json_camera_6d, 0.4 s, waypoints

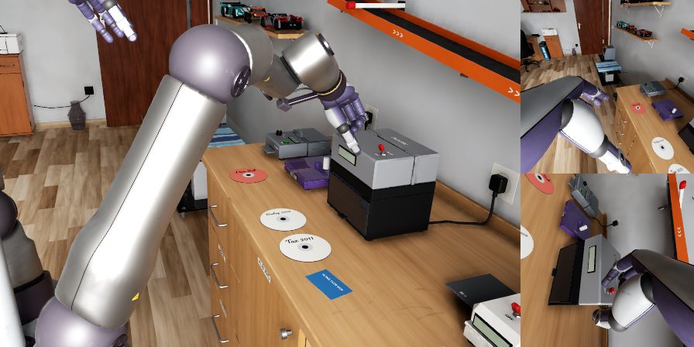R 203 -66 968, 48 83 28, 22 -42 88, 21, tips 17 21 137, 25 81 138, 5 36 98, -11 31 88. L -247 -264 842, 52 69 51, 36 37 -86, 106, tips 17 12 136, 28 -115 137, 6 -116 138, -18 -116 134. Camera 559, 1 -92 -39
{"right": {"position": [0.203, -0.066, 0.968], "rotation": [-0.847, 0.364, 0.386, 0.220, -0.421, 0.880], "gripper": 0.021, "thumb": [0.017, 0.021, 0.137], "index": [0.025, 0.081, 0.138], "middle": [0.005, 0.036, 0.098], "ring": [-0.011, 0.031, 0.088]}, "left": {"position": [-0.247, -0.264, 0.842], "rotation": [0.775, -0.630, 0.060, 0.363, 0.366, -0.857], "gripper": 0.106, "thumb": [0.017, 0.012, 0.136], "index": [0.028, -0.115, 0.137], "middle": [0.006, -0.116, 0.138], "ring": [-0.018, -0.116, 0.134]}}

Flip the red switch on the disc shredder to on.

{"right": {"position": [0.218, -0.061, 0.979], "rotation": [-0.842, 0.412, 0.348, 0.157, -0.431, 0.889], "gripper": 0.022, "thumb": [0.017, 0.021, 0.137], "index": [0.025, 0.082, 0.138], "middle": [0.005, 0.036, 0.098], "ring": [-0.011, 0.031, 0.088]}, "left": {"position": [-0.247, -0.264, 0.841], "rotation": [0.775, -0.630, 0.059, 0.363, 0.365, -0.857], "gripper": 0.106, "thumb": [0.017, 0.012, 0.136], "index": [0.028, -0.115, 0.137], "middle": [0.006, -0.116, 0.138], "ring": [-0.018, -0.116, 0.134]}}
